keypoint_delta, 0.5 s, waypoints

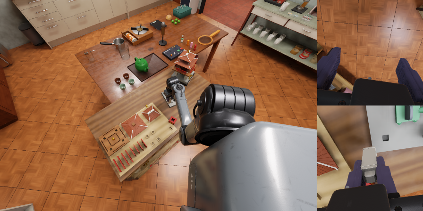R 87 844 546, -3 100 4, 89 0 45, 23. L -244 744 -510, 0 100 0, 18 0 98, 94. Base. Head -80 60. Camera 1772, 0 87 50, 100 0 0

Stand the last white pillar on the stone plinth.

R526523535525501502485501480 L500500500 B500500500 E501500
